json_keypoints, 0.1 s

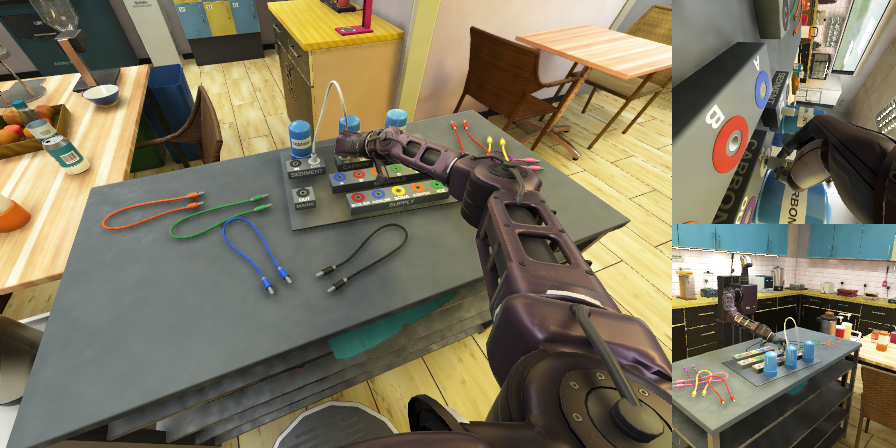R 722 -269 58, 75 -23 -62, 37 92 11, 1, tips 8 31 103, 13 50 105, 5 38 53, -9 36 47, -18 35 43. Base. Head -20 50. Camera 121 -26 507, 61 -22 -76, -34 -94 0
{"arm": {"points": [632.5, -241.2, 133.1, 718.4, -278.4, 57.2, 726.1, -259.1, 59.4], "thumb": [8.1, 30.7, 103.4], "index": [13.1, 50.2, 105.3], "middle": [5.3, 38.3, 52.6], "ring": [-8.8, 36.4, 46.9], "little": [-18.4, 35.0, 43.0]}, "base": [0.0, 0.0, 0.000], "head": [-0.345, 0.870]}

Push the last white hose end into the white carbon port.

{"arm": {"points": [632.2, -244.6, 121.0, 717.0, -282.0, 44.2, 724.7, -263.1, 46.2], "thumb": [16.8, 59.6, 88.9], "index": [19.0, 20.6, 89.2], "middle": [5.3, 38.3, 52.5], "ring": [-9.1, 35.8, 46.4], "little": [-17.8, 34.2, 43.1]}, "base": [0.0, -0.1, 0.000]}
